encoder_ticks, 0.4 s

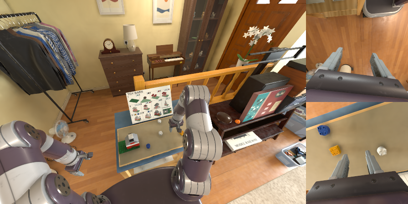R joints 21 21 37 99 2 23 -18, 389 -311 107, 1 1 -100, 9 100 1, 46. L joints 28 15 42 108 0 16 46, 322 328 101, -1 0 -100, -96 27 1, 76. Torso joints 741. Base. Camera 21 -24 821, 69 -21 -69, -29 -96 0
2287,2285,2472,3170,2074,2308,1844,46,2367,2215,2521,3282,2049,2225,2576,76,741,0,0,2048

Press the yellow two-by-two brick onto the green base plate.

2424,2400,2462,3067,2050,2306,1743,46,2367,2216,2521,3281,2047,2225,2578,76,741,0,0,2048
